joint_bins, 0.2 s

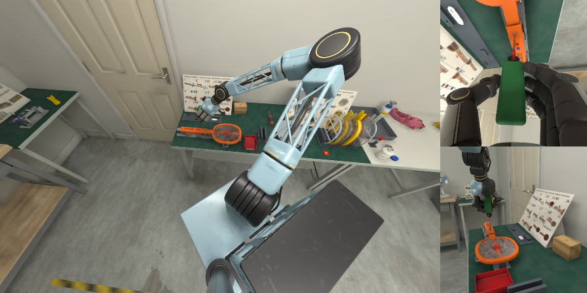R joints 76 53 66 121 -55 20 -104, 686 -145 216, 47 32 -82, -57 82 -1, 36, tips 0 -32 175, 30 24 178, 0 27 178, -30 22 178. Torso joints 572. Camera 0 163 913, 47 -32 -82, -55 -83 0

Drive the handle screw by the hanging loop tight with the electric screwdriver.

129 127 131 128 130 130 127 35 128 128 128 128 128 128 128 128 128 128 128 128 128
